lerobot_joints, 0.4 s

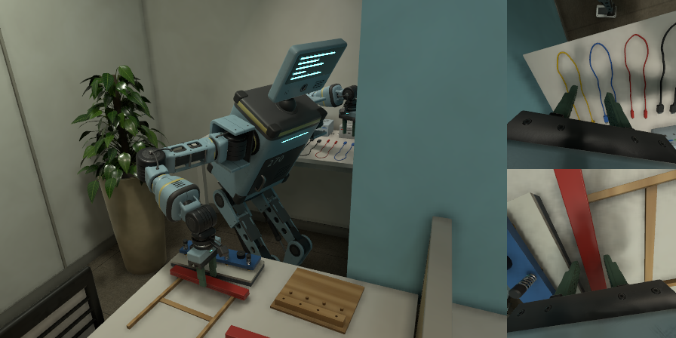R joints 108 104 -92 104 -90 74 -16, 324 -611 786, 0 0 -100, 27 -96 0, 44. L joints 125 145 -74 139 -79 104 -102, 114 521 931, -1 1 -100, -99 13 1, 50. Torso joints 336. Base. Camera 1137 -1180 1547, -66 64 -38, 71 70 -5
{"right_j1.pos": 108.0, "right_j2.pos": 103.6, "right_j3.pos": -92.1, "right_j4.pos": 103.7, "right_j5.pos": -90.4, "right_j6.pos": 73.8, "right_j7.pos": -15.5, "right_grip.pos": 40, "left_j1.pos": 125.2, "left_j2.pos": 144.6, "left_j3.pos": -74.3, "left_j4.pos": 139.2, "left_j5.pos": -78.6, "left_j6.pos": 103.8, "left_j7.pos": -102.1, "left_grip.pos": 46, "t1.pos": 336.2, "forward.pos": 0.0, "left.pos": 0.0, "turn_left.pos": 0.0}

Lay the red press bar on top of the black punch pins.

{"right_j1.pos": 106.9, "right_j2.pos": 103.2, "right_j3.pos": -93.3, "right_j4.pos": 103.2, "right_j5.pos": -90.6, "right_j6.pos": 71.8, "right_j7.pos": -15.6, "right_grip.pos": 40, "left_j1.pos": 125.2, "left_j2.pos": 144.6, "left_j3.pos": -74.3, "left_j4.pos": 139.2, "left_j5.pos": -78.7, "left_j6.pos": 103.8, "left_j7.pos": -102.1, "left_grip.pos": 46, "t1.pos": 336.3, "forward.pos": 0.1, "left.pos": 0.0, "turn_left.pos": 0.0}
